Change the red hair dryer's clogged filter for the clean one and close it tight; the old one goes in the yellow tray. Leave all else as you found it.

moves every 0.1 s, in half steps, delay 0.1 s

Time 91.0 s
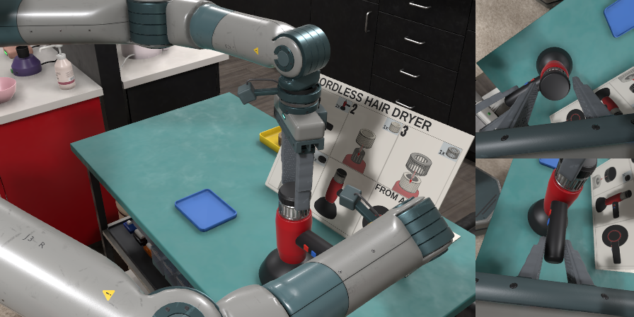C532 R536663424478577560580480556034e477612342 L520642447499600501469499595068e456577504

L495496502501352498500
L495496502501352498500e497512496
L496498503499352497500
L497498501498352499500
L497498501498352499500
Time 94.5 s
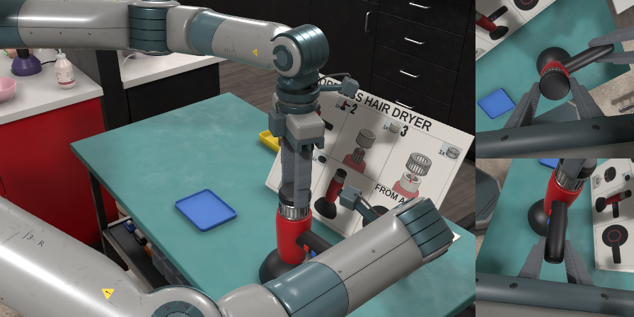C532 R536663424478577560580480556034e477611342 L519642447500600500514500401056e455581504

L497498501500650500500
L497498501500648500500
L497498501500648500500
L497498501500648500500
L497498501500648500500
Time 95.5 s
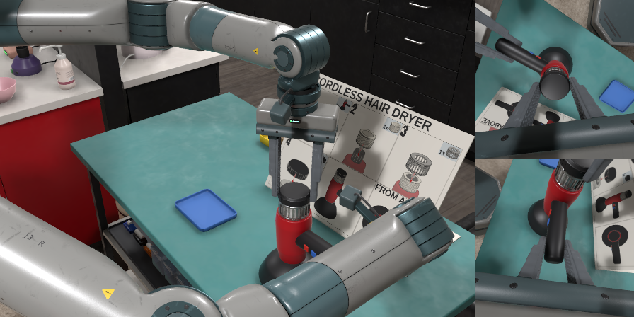C532 R536663424477577560580480557034e477611342 L519643447500600500407500537056e456578504

L497498501500648500500
L496498500500648500500
L496498500500648500500
L496498500500648500500
L497498501500648500500
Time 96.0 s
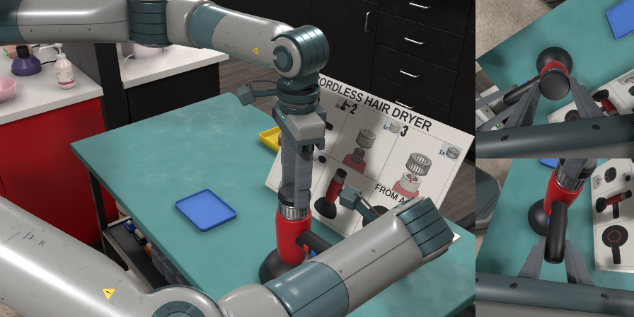C532 R536663424477577560580480557034e477611342 L519643447500600500486500599056e456577504

L497498501500642500500e499506493
L497498501500602500500
L496498503500558500500
hold
hold
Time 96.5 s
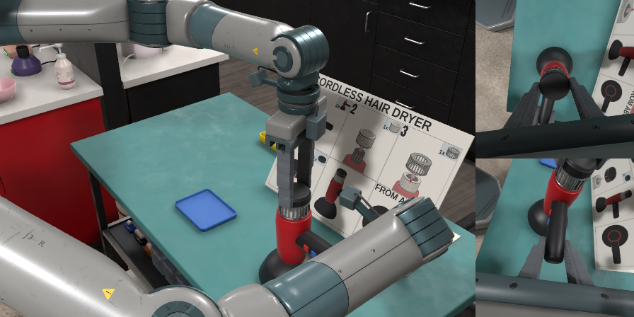C532 R536663424477577560580480557034e477611342 L520643447500600500557500582056e456577504

hold
hold
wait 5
L495498504500496500512
L495498504500486500500
L496498503500454500500
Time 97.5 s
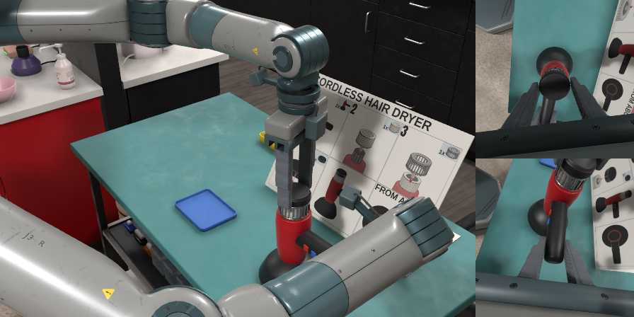C532 R536663424477577560580480557034e477611342 L519643447500600500557500582069e456577504

L497498501500420500500
L497496501500394500500
L496496500500382500500
L496498500500378500500
L496498500500378500500
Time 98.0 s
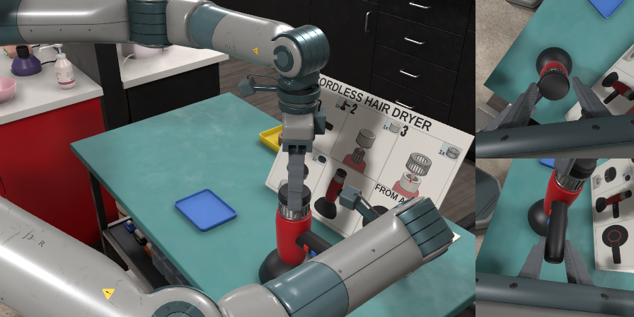C532 R536663424477577560580480557034e477611342 L519643447500600500500500600068e456577504

L496498503500376500500
L496498503500376500500
L496498503500376500500
L497498501499376497500
L496496500499376497500e501514494
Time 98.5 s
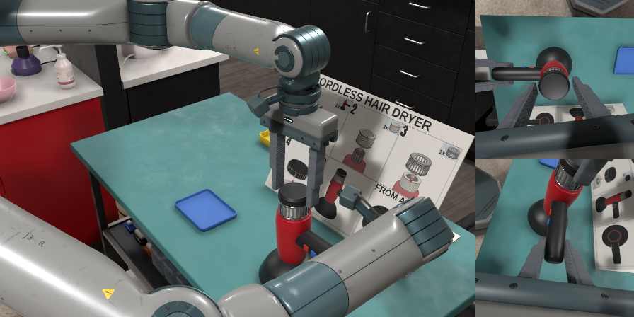C532 R536663424477577560580480557034e477611342 L519643447499600500424499565068e456577504

L496498500500384500500
L496498503500416500500
L496500503500460500460
L497498501500522500460
L497498501500572500460
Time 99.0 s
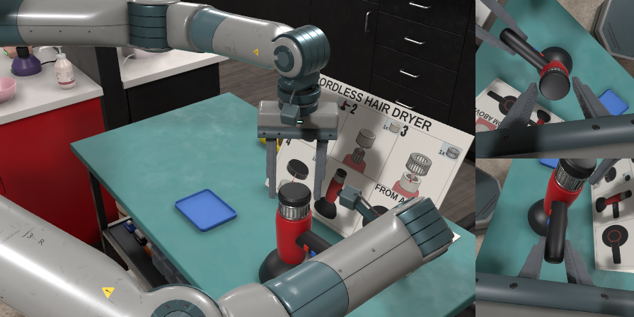C532 R536663424477577560580480557034e477611342 L519643447499600500401499511055e455579504

L497498501500604500490
L497498501500618500490
L496498503500622500490
L496498503500624500500
L495498502500624500500
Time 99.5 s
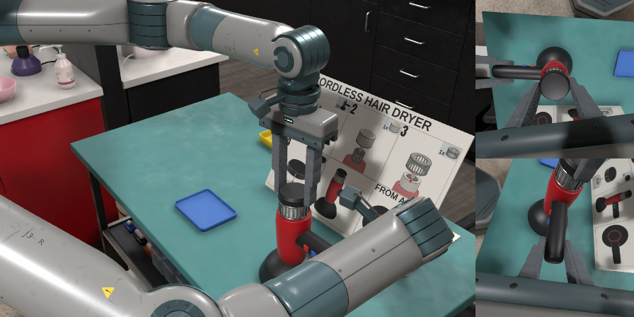C532 R536663424477577560580480556034e477611342 L520643447500600500433500574055e456578504

L495498502500622500500
L495498502500612500500
L496498503500598500500
L496498503500580500500
L496498503500560500500
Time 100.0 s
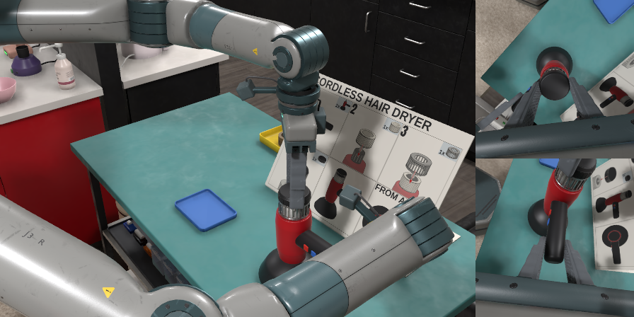C532 R536663424477577560580480557034e477611342 L520643447500600500505500600055e456577504

L496498503500538500500
hold
hold
hold
hold
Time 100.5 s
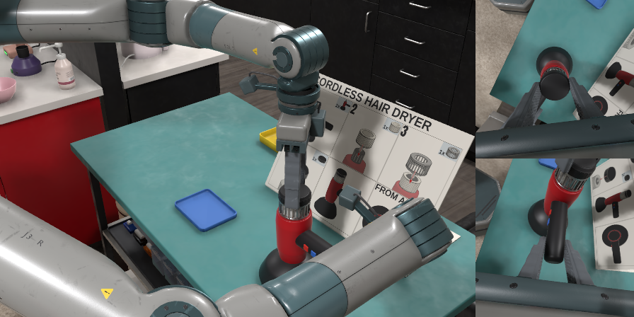C532 R536663424478577560580480556034e477611342 L520643447500600500525500597055e456577504

hold
R499496502499498497536 L495496502500504500530
hold
hold
L496498503
R499486493 L496484503
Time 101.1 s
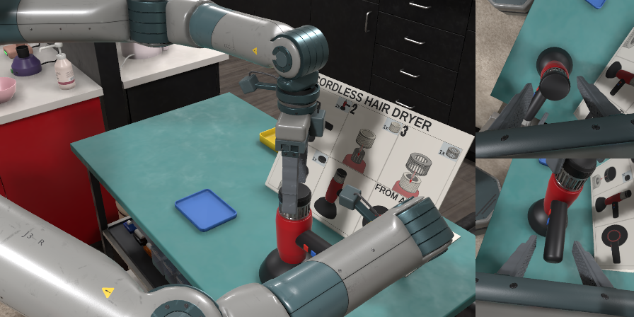C532 R536663424478577560580479557070e477611342 L519643447500600500526500597085e456577505

R506464476 L496460503
R512438455 L490434511499502497500
R516414436 L478414525498504490500
R510402421 L462412546498506483500e488468593
R499396416 L447422567497508476500e473472633
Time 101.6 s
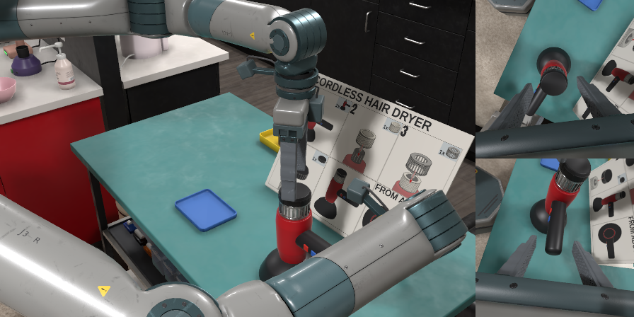C532 R539656418478577560580479557070e477607339 L519635449502600500527499596085e455572508

R487404421 L435436581495510470500e465484649
R480420431 L431444588494510468500
R481440450 L431450584495510470500
R487466468 L439458574496508473500
L454470553497506480500
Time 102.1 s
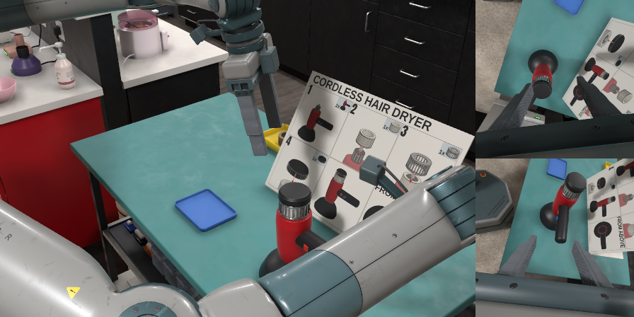C532 R537638403478577560580479556070e474598329 L507621463523597497533495594085e448567537

L473482531498504490500
hold
hold
L496498503
hold
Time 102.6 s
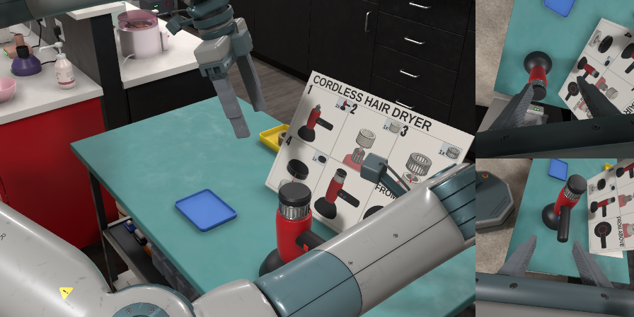C532 R537636401478577560580479557070e474597328 L502617470531595495535493593085e442566548

hold
hold
R496498503
R496498503
hold
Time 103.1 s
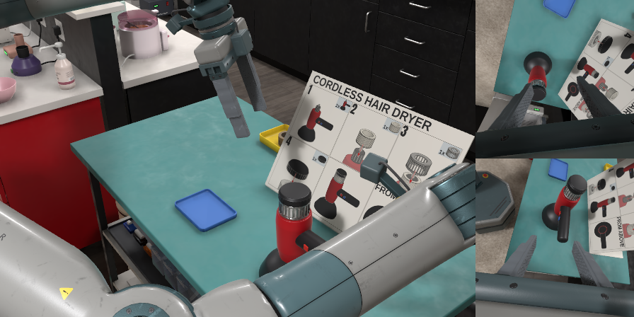C532 R537636401478577560580479557070e474597328 L502617470530595495535493593085e442566548

hold
hold
hold
hold
hold
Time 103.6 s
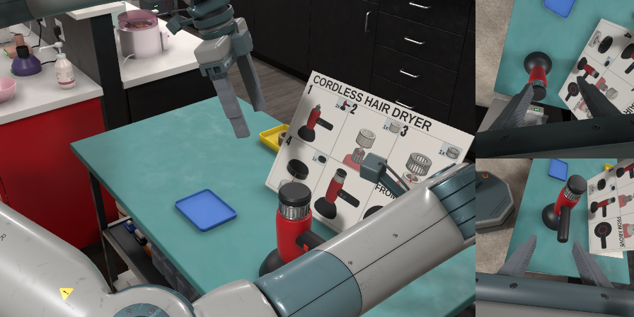C532 R537636401478577560580479557070e474597328 L502617470530595495535493593085e442566548

done
